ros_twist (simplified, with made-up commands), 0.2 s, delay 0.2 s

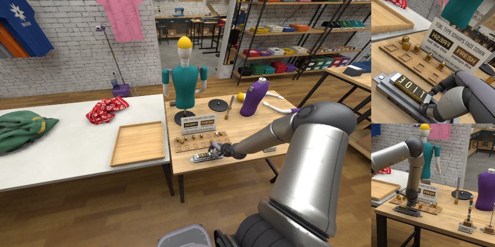R 445 -254 40, 3 34 -94, 100 -10 0, 7, tips 13 25 105, 13 52 106, 6 38 52, -9 36 47. Camera 128 -24 662, 67 -19 -72, -27 -96 0

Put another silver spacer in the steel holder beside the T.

twist: {linear: {x: 0.000, y: 0.000, z: 0.000}, angular: {x: 0.00, y: 0.00, z: 0.00}}
gripper: {position: 0.005}
thumb: {thumb_x: -0.009, thumb_y: -0.094, thumb_z: 0.030}
index: {index_x: -0.015, index_y: 0.089, index_z: 0.030}
middle: {middle_x: 0.000, middle_y: 0.000, middle_z: 0.000}
ring: {ring_x: 0.000, ring_y: 0.000, ring_z: 0.000}
